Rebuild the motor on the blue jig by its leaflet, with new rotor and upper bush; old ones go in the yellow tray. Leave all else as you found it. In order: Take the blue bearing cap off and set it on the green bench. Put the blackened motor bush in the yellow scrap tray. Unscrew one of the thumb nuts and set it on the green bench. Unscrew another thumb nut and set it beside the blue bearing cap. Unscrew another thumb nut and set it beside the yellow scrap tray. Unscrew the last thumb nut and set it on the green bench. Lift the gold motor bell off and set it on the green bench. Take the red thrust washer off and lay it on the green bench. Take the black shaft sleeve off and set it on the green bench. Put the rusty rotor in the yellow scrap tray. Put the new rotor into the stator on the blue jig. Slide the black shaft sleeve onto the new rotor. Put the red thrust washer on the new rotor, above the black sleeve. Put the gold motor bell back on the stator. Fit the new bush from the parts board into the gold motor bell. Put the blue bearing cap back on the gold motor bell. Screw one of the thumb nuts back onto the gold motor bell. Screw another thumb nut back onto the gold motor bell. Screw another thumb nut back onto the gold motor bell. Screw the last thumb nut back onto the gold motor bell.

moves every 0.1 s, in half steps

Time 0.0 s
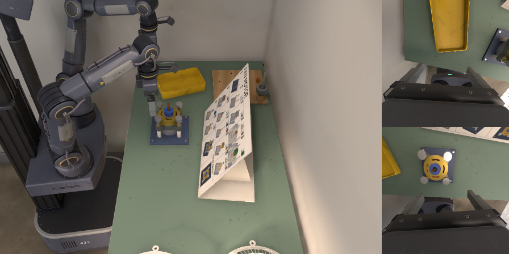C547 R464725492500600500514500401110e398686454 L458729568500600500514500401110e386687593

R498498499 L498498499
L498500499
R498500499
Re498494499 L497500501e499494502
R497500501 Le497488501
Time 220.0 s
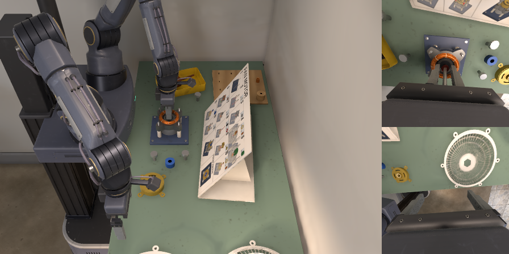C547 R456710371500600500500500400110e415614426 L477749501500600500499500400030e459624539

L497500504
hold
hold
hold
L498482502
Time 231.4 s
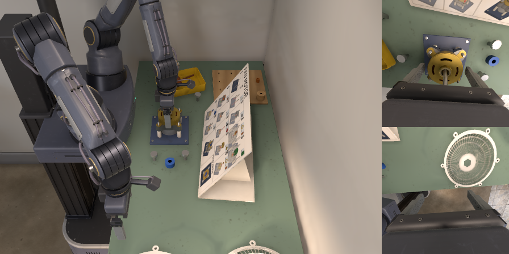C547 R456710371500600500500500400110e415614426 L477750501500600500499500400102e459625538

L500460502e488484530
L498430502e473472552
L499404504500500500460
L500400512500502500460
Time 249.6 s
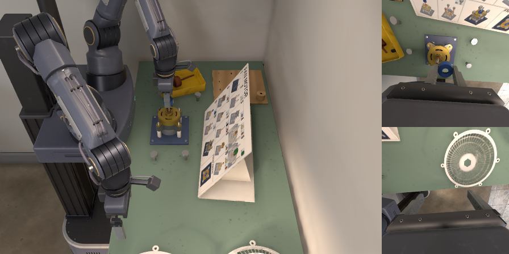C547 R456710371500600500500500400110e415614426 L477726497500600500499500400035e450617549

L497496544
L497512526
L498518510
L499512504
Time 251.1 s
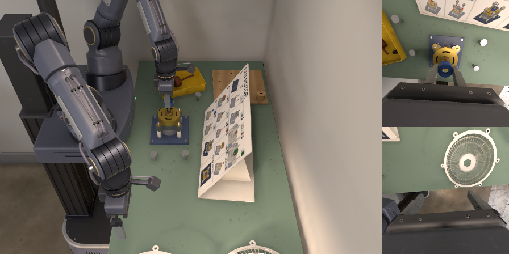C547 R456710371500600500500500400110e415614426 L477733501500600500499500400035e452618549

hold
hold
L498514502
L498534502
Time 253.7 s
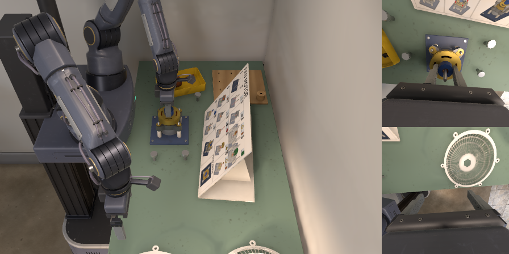C547 R456710371500600500500500400110e415614426 L477745501500600500499500400035e458622542

hold
L497498504
hold
hold
L498498502
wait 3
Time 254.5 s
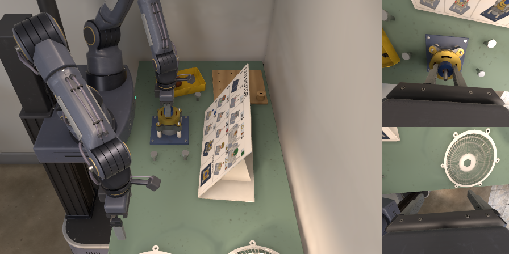C547 R456710371500600500500500400110e415614426 L477745501500600500499500400035e457622542

hold
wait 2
L498504502
L498506502
L498504502
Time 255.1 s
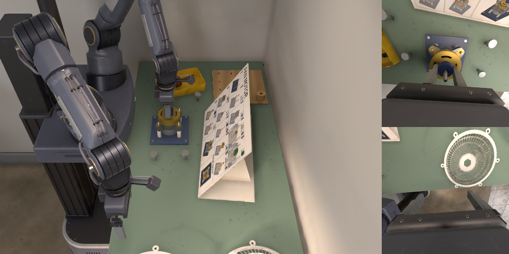C547 R456710371500600500500500400110e415614426 L477746501500600500499500400035e458623542

hold
hold
L500500502500500500513
hold
L497500504
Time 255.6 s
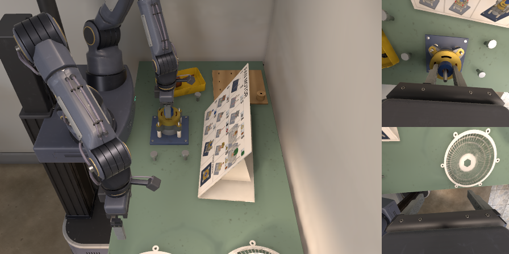C547 R456710371500600500500500400110e415614426 L477746501501600500499500400035e458623541

hold
hold
hold
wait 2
L498484502
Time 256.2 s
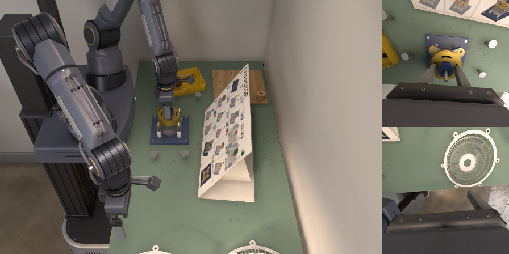C547 R456710371500600500500500400110e415614426 L477746501500600500499500400048e458623541

L498464502500496500500
L500436502498488500500
L501416504500480500487
L505420513500468500500
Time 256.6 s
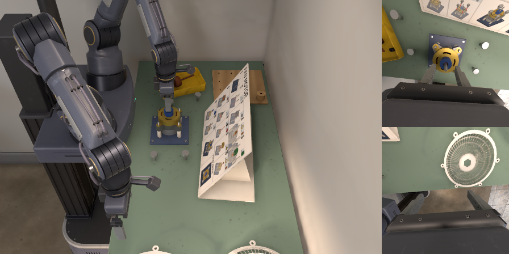C547 R456710371500600500500500400110e415614426 L477733502501600500508500400048e451618549

L513442527500460502500
L530480553500448502500
L544516574500440500500
L553540589500430500500
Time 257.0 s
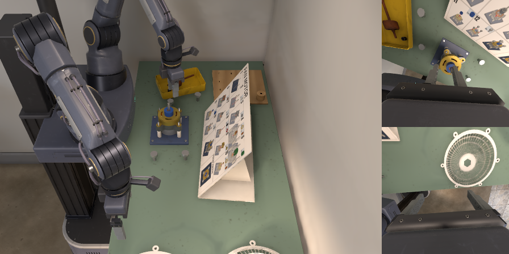C547 R456710371500600500500500400110e415614426 L483728512500600500544500410035e447615555

L558548596500426500500
L557552598500432500500
L559552598500438498500e546524516
L556556593500448498500
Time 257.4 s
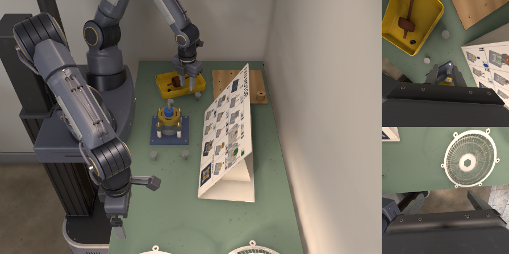C547 R456710371500600500500500400110e415614426 L496739532500600499582500443035e455619558

L551562588500456498500
L535566560500468498500
L519566535500478500500
L507552516500488500500
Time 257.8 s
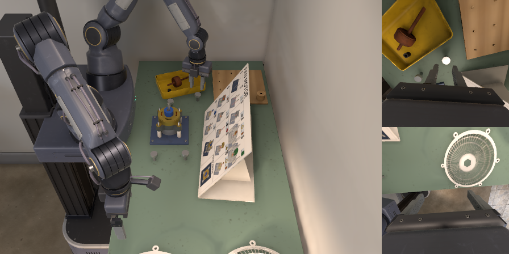C547 R456710371500600500500500400110e415614426 L505754546500600500594500467035e467628559

L501532506
L498514502500498498500
hold
hold
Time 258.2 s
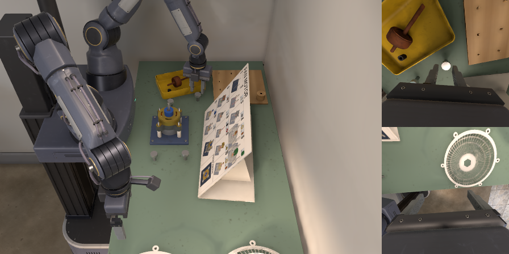C547 R456710371500600500500500400110e415614426 L505758546500600500595500470035e470630558

hold
hold
hold
L500498500
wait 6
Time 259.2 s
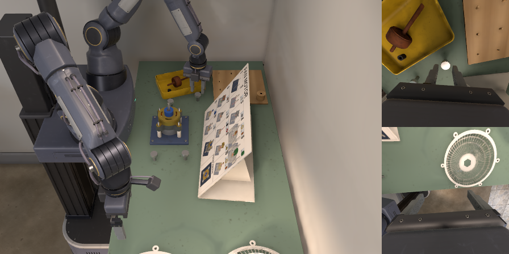C547 R456710371500600500500500400110e415614426 L505758546500600500595500470035e470630558

L500514500
L500528500
L498530502
L498524502
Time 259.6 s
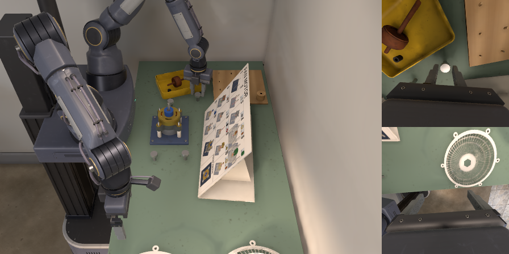C547 R456710371500600500500500400110e415614426 L505763546500600500595500470035e473633557

L498514502
hold
hold
L498498502500500500465
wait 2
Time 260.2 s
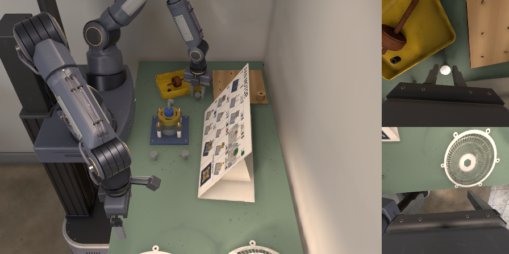C547 R456710371500600500500500400110e415614426 L505764546500600500595500470035e475634556

L498500502
hold
hold
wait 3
L498486502
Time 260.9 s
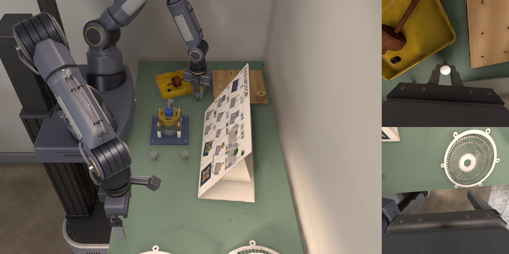C547 R456710371500600500500500400110e415614426 L505764546500600500595500470024e474634556

L496470497500498500500
L491446486500486500500
L482428470500470500500
L469428444500450500500
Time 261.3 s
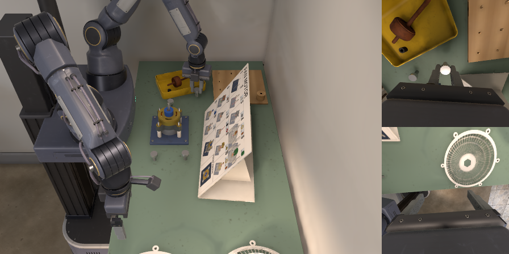C547 R456710371500600500500500400110e415614426 L504754543500600500598500481024e466627555

L457438422500432500500
L451444410500416500500e430464432
L451448410500408500500e430472434
L455456421500410502500
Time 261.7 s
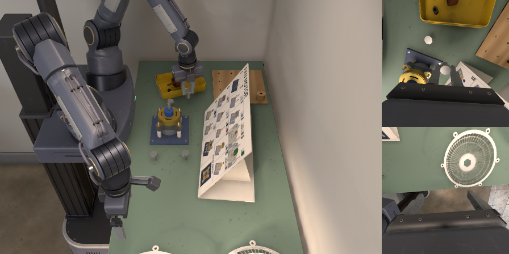C547 R456710371500600500500500400110e415614426 L494741524501600500592499539024e451619541

L459464430500416502500
L469480444500432500500e445498438
L476494460500452500500e456506436
L486508479498474500500e479510453
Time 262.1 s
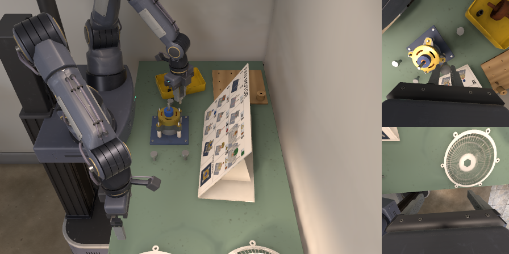C547 R456710371500600500500500400110e415614426 L487737512500600500562500579024e439618527

L495516493498490500500e498510471
L498512502500498500500
hold
hold
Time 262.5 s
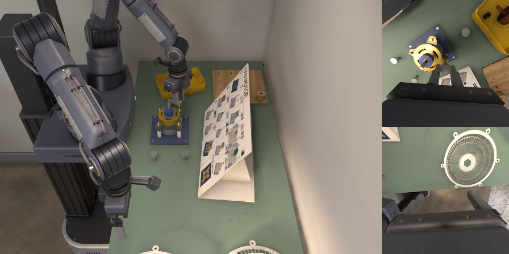C547 R456710371500600500500500400110e415614426 L487739511500600500558500581024e439620523

hold
hold
L500500502
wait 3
L498506502
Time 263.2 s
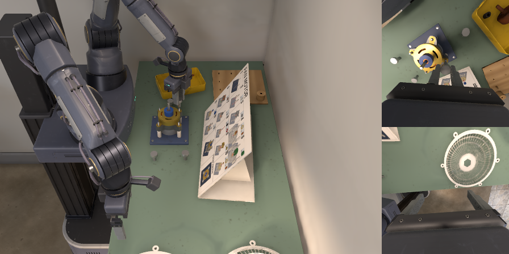C547 R456710371500600500500500400110e415614426 L487739510500600500558500581024e439620523

L500514502e505510487
L500518502e506512481
L500518502e506512481
L497516504
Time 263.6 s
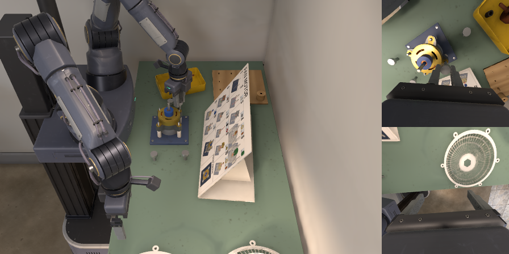C547 R456710371500600500500500400110e415614426 L487743511500600500558500581024e440622520

L498514502
hold
hold
L500502502500534500500
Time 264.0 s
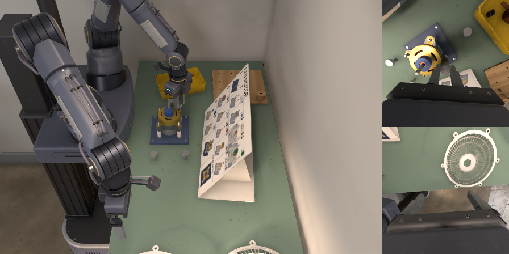C547 R456710371500600500500500400110e415614426 L487744511500600500558500581024e441623519

L500502502498572500500
L500502502498600500500
L500502502500612500500
L500502502500618500500
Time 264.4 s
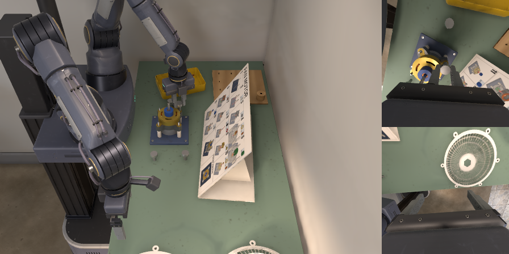C547 R456710371500600500500500400110e415614426 L487745511500600500596500528024e446621527

L500502502498622500500
L500502502498622500500
L500502502500620500500
L500502502500620500500
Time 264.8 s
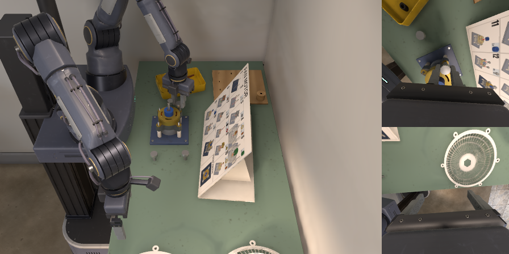C547 R456710371500600500500500400110e415614426 L487745511500600500582500442024e452621536

L502502502500620500500
L502502500500622500500
L502502500500622500500
L502502500500620500500
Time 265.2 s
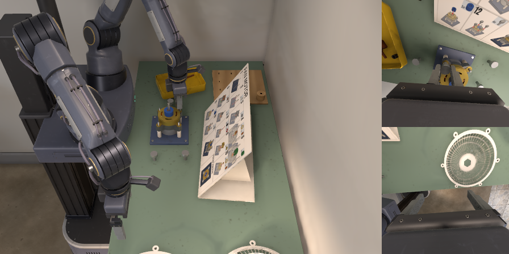C547 R456710371500600500500500400110e415614426 L486745511500600500507500400024e457622545

L502502500500622500500
L502502500500622500500
L502502500500624500500
L502502500498620500500
